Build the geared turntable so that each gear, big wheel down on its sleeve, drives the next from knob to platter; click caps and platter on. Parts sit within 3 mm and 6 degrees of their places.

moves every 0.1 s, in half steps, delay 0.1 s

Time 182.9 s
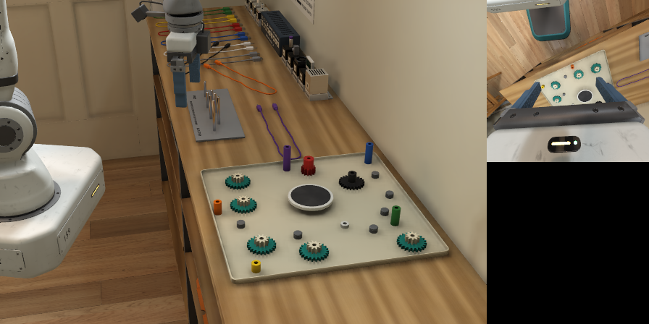C529 R473634555500600499513501599110e398532524

hold
B501500505
B503500517
B507500536
R499500502 B510501558
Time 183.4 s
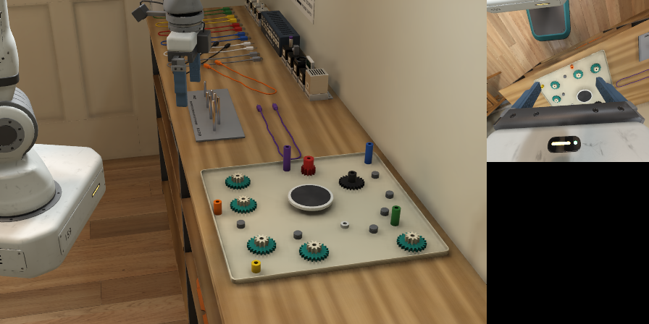C529 R473634556500600499512501599110e399532524

B514501576
B515501590
R499500502 B516502597
B516502600
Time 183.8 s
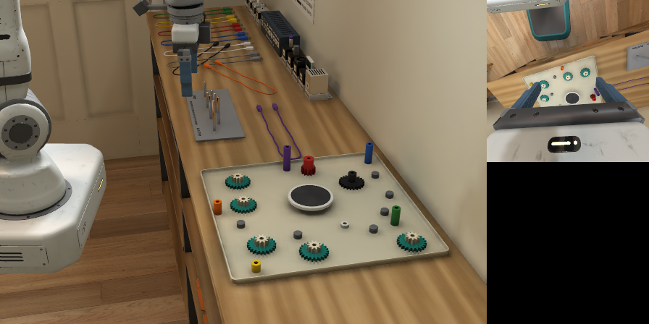C529 R473634569500600499497501600110e403532526

B514502596
B512503585
B509505565
B504504540
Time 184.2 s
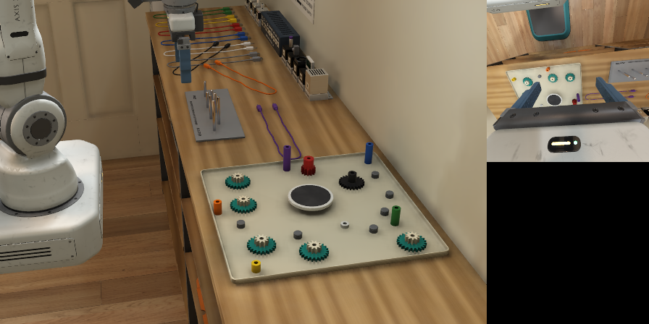C529 R468634585500600499479501598110e408532530

R501500498
R500498496
R501500498
hold
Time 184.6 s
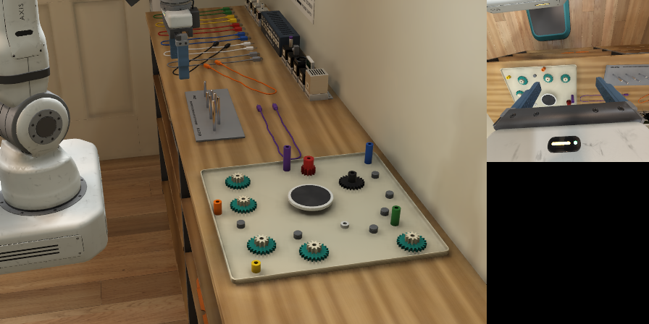C529 R466634588500600499475501597110e409532531

hold
hold
hold
R502500501
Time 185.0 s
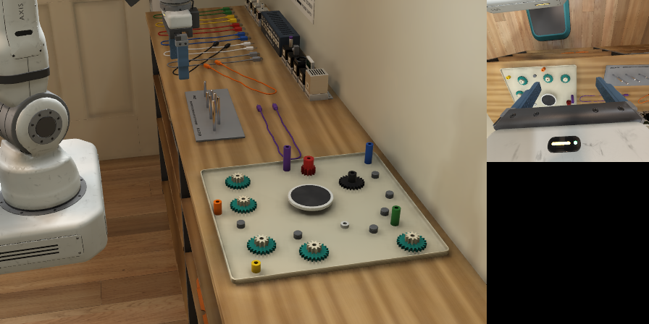C529 R466634588500600499475501597110e408532531

hold
hold
R516500504500502500460 B500500500
R532502507500506500460
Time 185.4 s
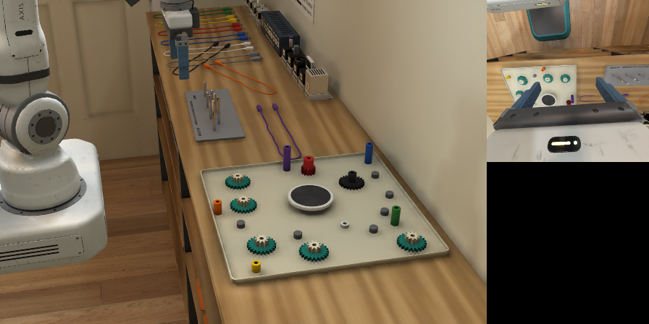C529 R466634588500600499475501597110e408532531

R546504509500518500460
R546504509500530500460
R544504510500536500460
R540506508500538500460
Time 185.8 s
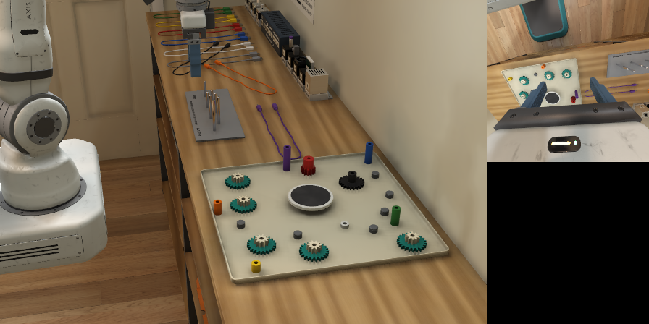C529 R475635590499600499489501599081e414533535

R540508508501538498460
R538508507501538498467
R538510507500538500500
R540512508500538500500
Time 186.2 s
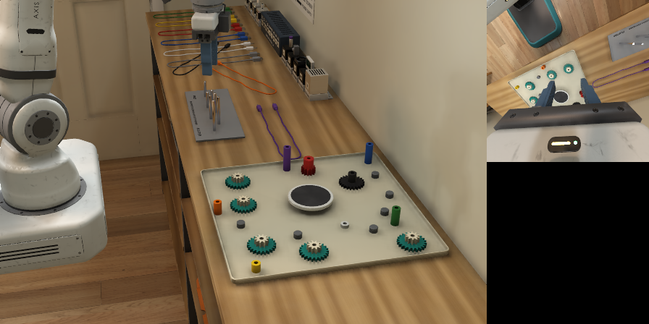C529 R483637592500600499516501599045e419534539

R540514508500538500500
R538514507501538498500
R538514507501536498500
R538516507500536500500
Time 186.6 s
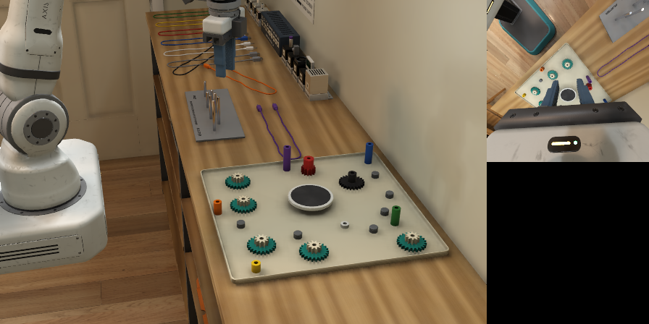C529 R491639593500600500542500591035e426536544

R538516507500538500500
R538518507500538500500
R538518507501538498500
R537520509501536498500
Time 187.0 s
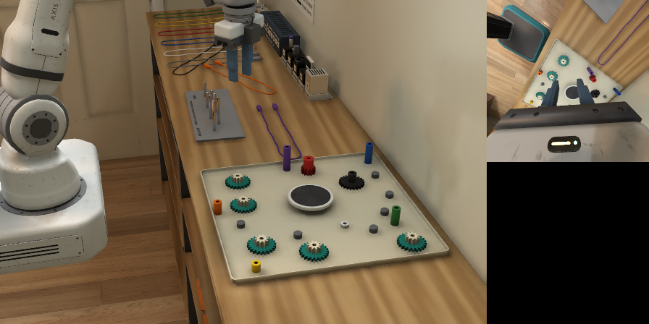C529 R499643595500600499564501577035e433538548

R539522510500536500500
R538524507500538500500
R540524508500538500500
R540526508501536498500
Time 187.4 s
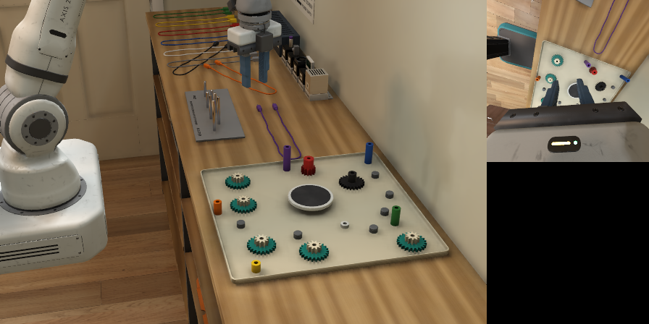C529 R507648597500600499582501557035e440541551

R544532510500532500500
R550538510500526500500
R544534508500516500500
R530524506
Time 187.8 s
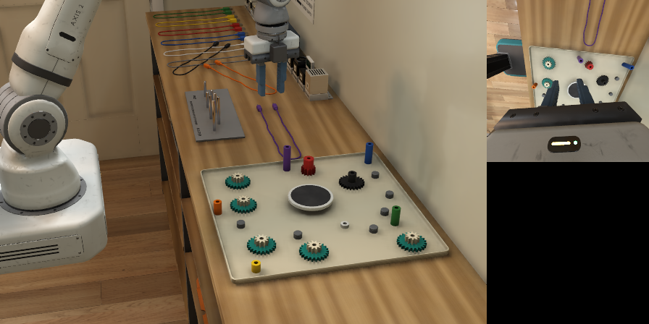C529 R516654599499600499592501538035e449547556

R514510504
hold
hold
hold
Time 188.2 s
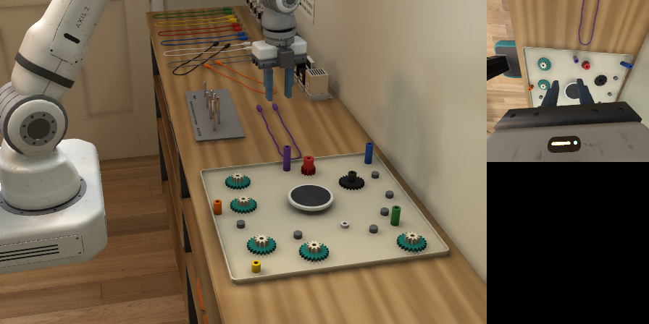C529 R519657599500600499593500537035e452549557

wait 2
R511510500
R523526503
R539556505502498501500
R548582505
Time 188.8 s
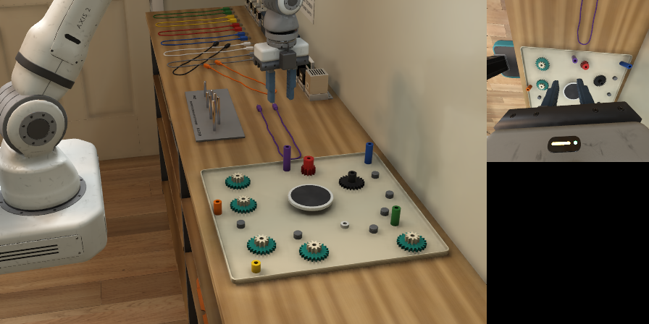C529 R521659599500600500593500537035e454551558

R552598505500496500500
R552600505501496498500
R547598507501496498500
R539588505501496498500
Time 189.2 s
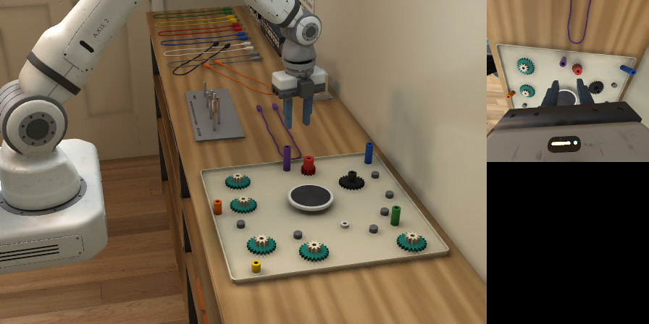C529 R531677601499600500592501540035e467563563

R527568503
R515542500
R504518500
hold
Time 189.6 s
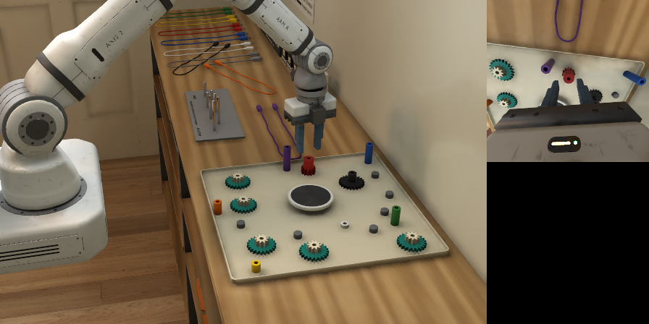C529 R537691601500600500591500541035e475573567

R500500500
hold
hold
hold
R499512502
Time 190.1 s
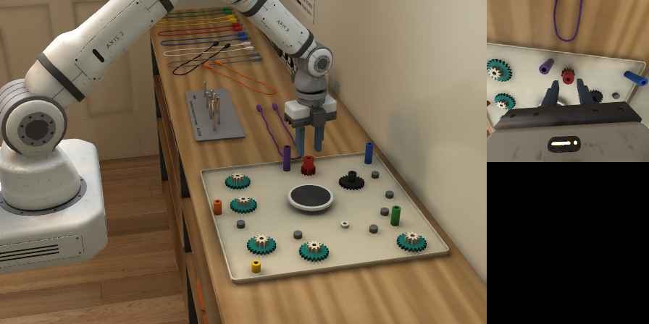C529 R537692601500600500591500541035e476573567

R499526502
R499538502
R500538500
R500530500
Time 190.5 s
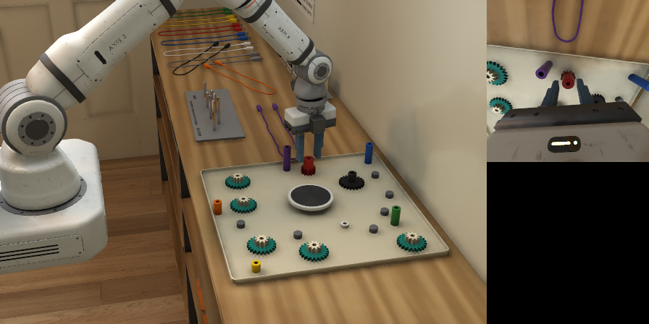C529 R537698602500600500591500541035e477576568

R500520500
hold
R500502500
R500500500500500500480
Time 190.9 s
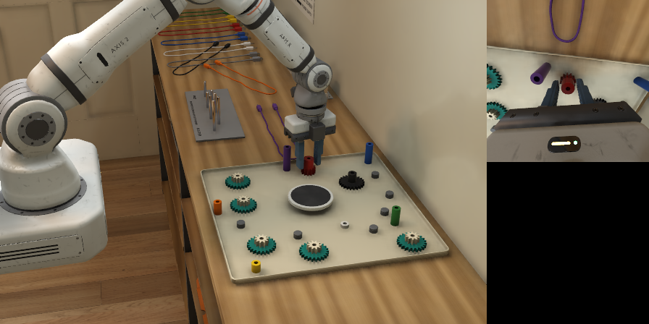C529 R537701602500600500591500541035e479579569

hold
hold
hold
hold
hold
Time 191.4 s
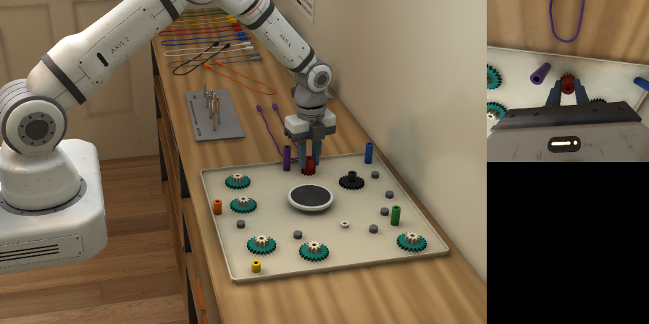C529 R537701602500600500591500541024e479579569

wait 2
R498480499
R497460503
R490430513
R479412528500502500500
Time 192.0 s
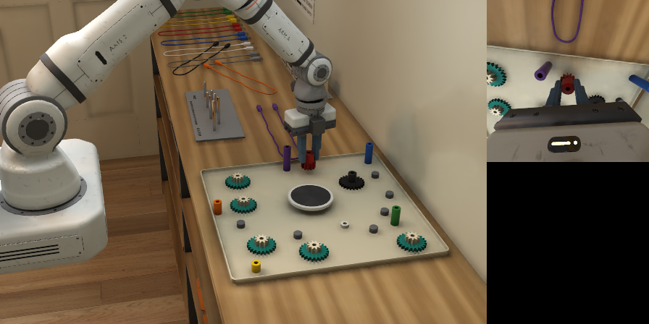C529 R537696602500600500591500541024e477577568

R469406548500504500500
R457414562499504502500
R451428575499504502500
R446440582500506500500
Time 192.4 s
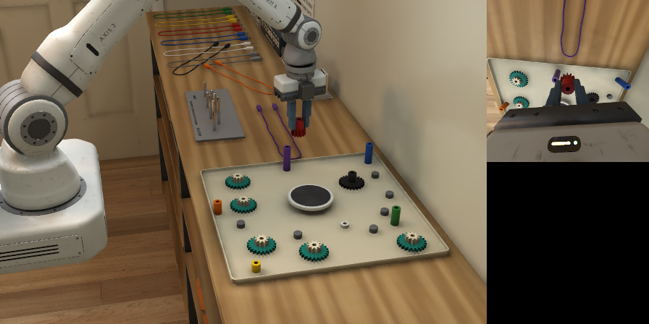C529 R530678612500600500592500539024e469567569

R442452586500506500500
R439458589500506500500
R438466591499506502500
R437472593502506501500
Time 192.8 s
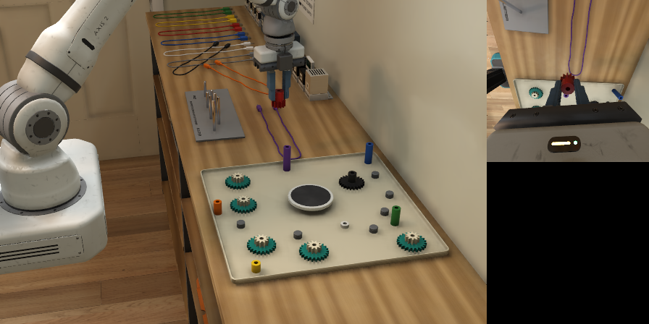C529 R519669630500600500594500535024e460564575

R436476595502506501500
R436480595502506501500
R436486597500506500500
R434490596500506500500
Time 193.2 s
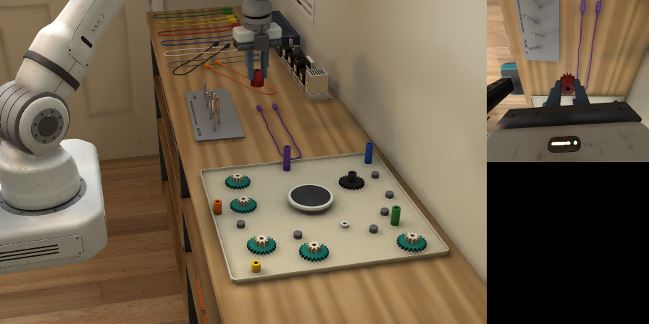C529 R506664649500600500595500531024e453565584

R435492594500506500500
R436496595502506501500
R436500595502506501500
R435504594
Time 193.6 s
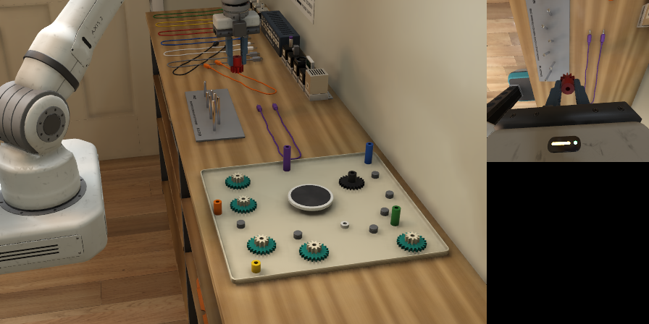C529 R493663669500600500596500527024e447571594

R435508594500504500500
R436510595500506500500
R436518595502506501500
R437522593502504501500
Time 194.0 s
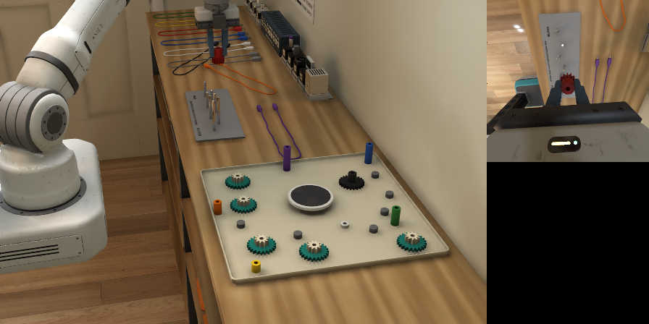C529 R480664688500600499597500523024e442582605

R443532585
R450538572
R467538549
R483530525
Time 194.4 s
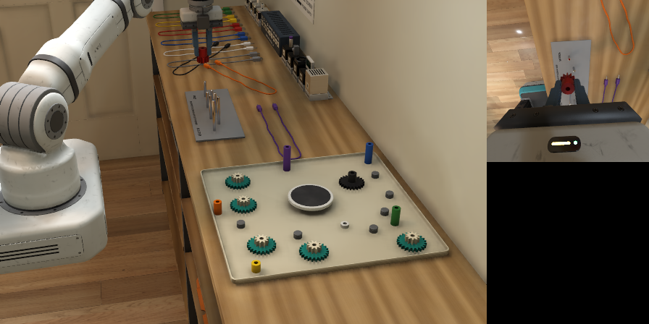C529 R469671705500600500598500522024e438602617

R494516508
hold
R500500500500502500500
hold
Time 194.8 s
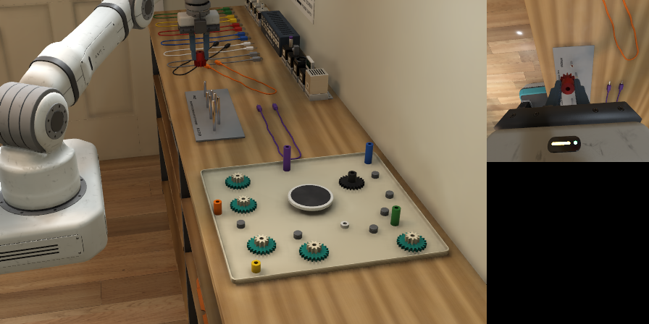C529 R467674707500600500598500522024e437609619

hold
R503498499
R505498498 B500500501
R505500498 B500500502
R505500498 B500500505
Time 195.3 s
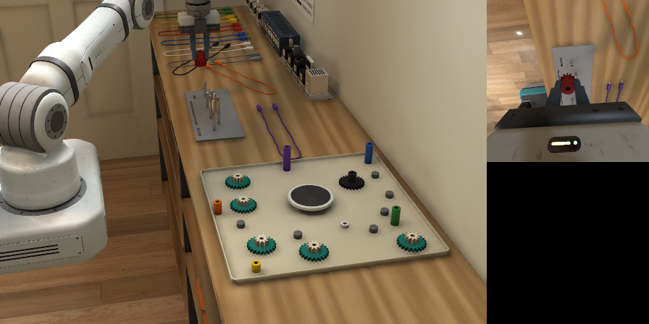C529 R468674706500600500598500521024e437609619

R505500498 B500500508
R506498496500502500500 B501500512
R504500495 B501500517
R506498496 B501500519
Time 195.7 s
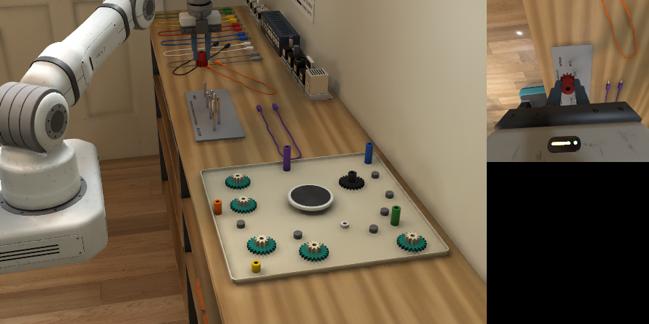C529 R469674706500600500598500521024e437609619

R513500495500502500500 B501501521
R524500490500504500500 B501501523
R529500488500504500500 B502501526
R532498485500506500500 B502502528
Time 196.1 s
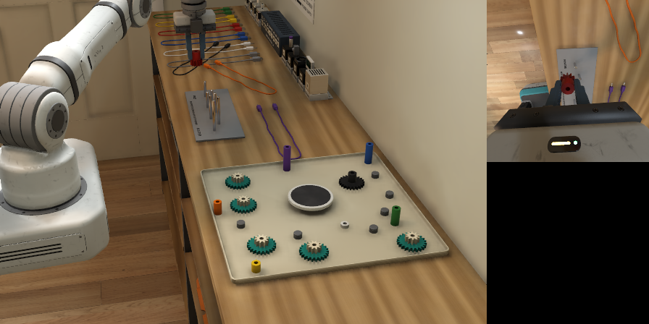C529 R464674708500600500597500523024e435608620

R537498485500506500500 B501502529
R542500483500508500500 B501503531
R544500482500508500500 B501503532
R547498481500508500500 B502504533
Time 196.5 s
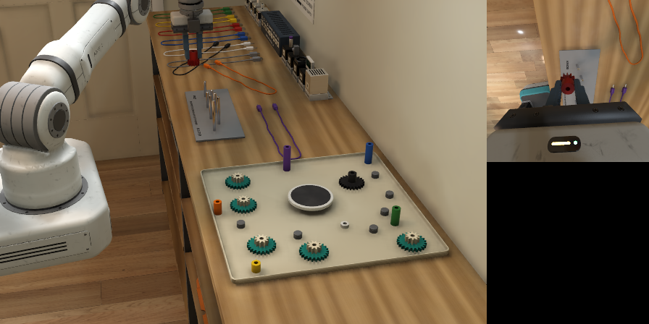C529 R463674708500600500597500524024e434606620

R554502479500508500500 B501504533
R555500477500508500500 B501504534
R558500476500510500500 B501505534
R558498476501510498500 B502506536
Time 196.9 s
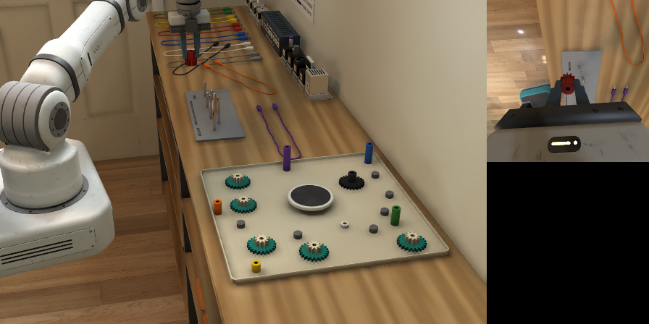C529 R461674709500600500597500525024e433605620

R561502478498510499500 B502506536
R560498475500510500500 B502507535
R561500478500510500500 B503508534
R567500476500510500500 B502509534
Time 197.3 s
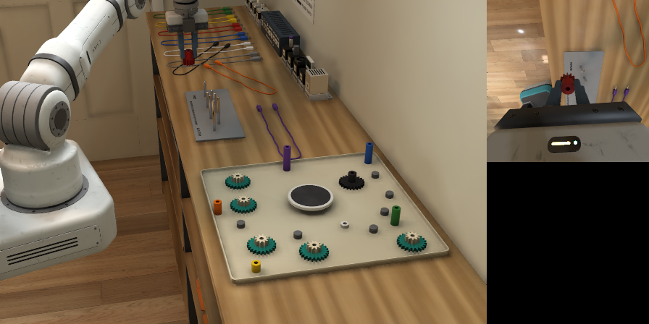C529 R459674709500600500597500526024e433603621

R563500474500510500500 B503509533
R562498476500510500500 B502510532
R561500478501510498500 B502511530
R562500476500510500500 B502511530
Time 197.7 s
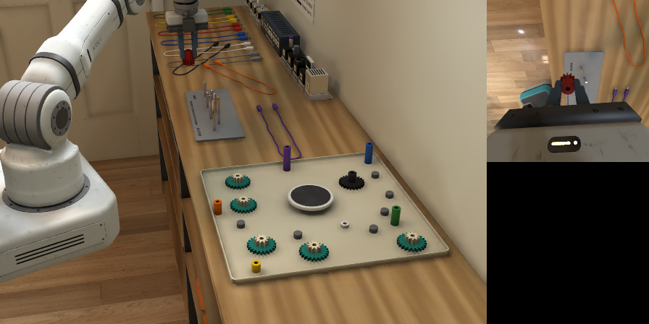C529 R459674709500600500597500526024e433601621

R555498477500510500500 B503512529
R552500480500508500500 B504513528
R551502482500508500500 B504513526
R549500481500508500500 B504514524
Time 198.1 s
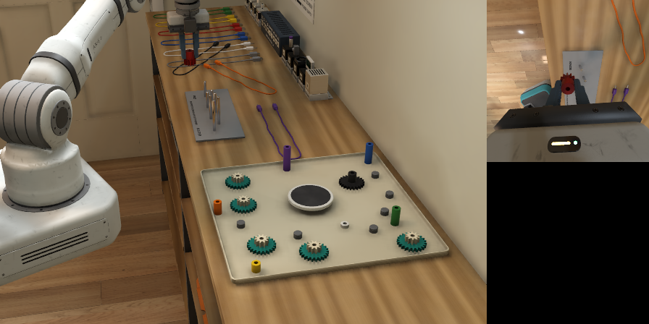C529 R460674709500600500597500525024e433600621

R549498481498508499500 B504515521
R546500483498508499500 B505515519
R541500485500508500500 B505516517
R536500487501506498500 B505516513
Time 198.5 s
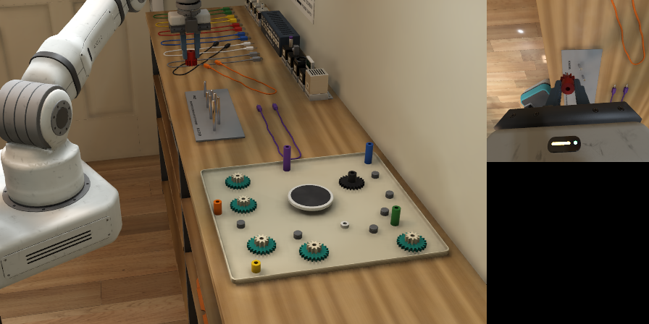C529 R461674708500600500597500525024e434600621

R536500487500506500500 B504517509
R533500488500506500500 B504517507
R525498491 B503518506
R514496493
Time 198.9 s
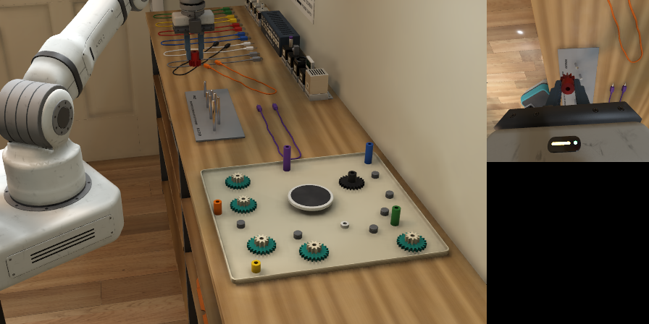C529 R464675707500600500597500523024e436599620

R511498494500502500500
R510500498
R507500499500502500500
hold
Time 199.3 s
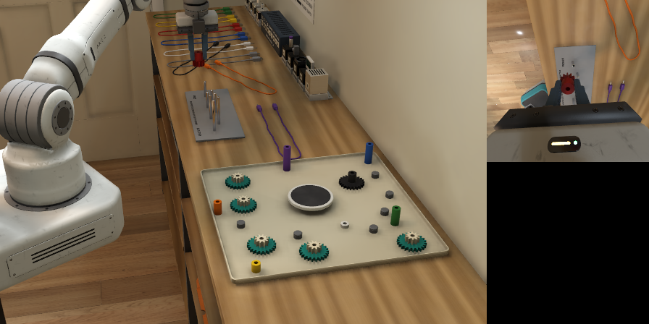C529 R467674706500600500598500522024e437599620

hold
R506514507500502500500 B500500500
R511530515
R511546520500504500500
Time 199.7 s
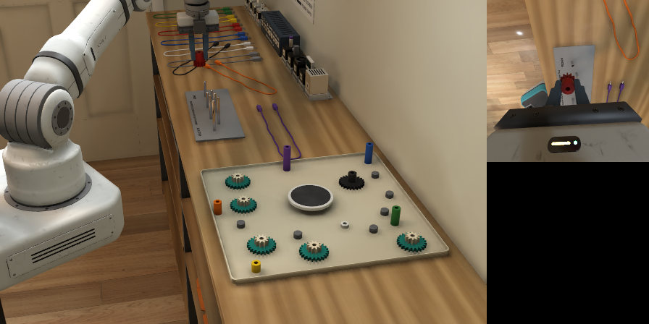C529 R467675707500600500598500521024e437600620

R515552521500504500500
R512550514
R504536506
R500516500
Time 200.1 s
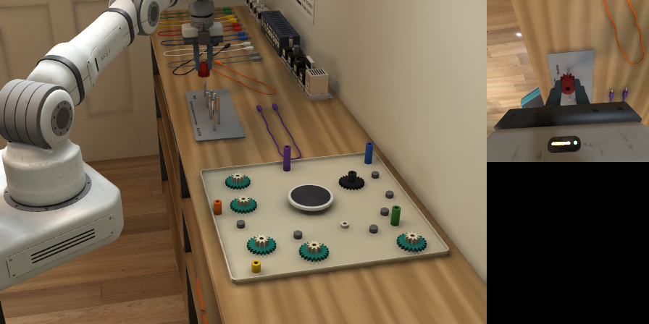C529 R470685710500600499598500519024e439615624

R499506497
hold
hold
hold
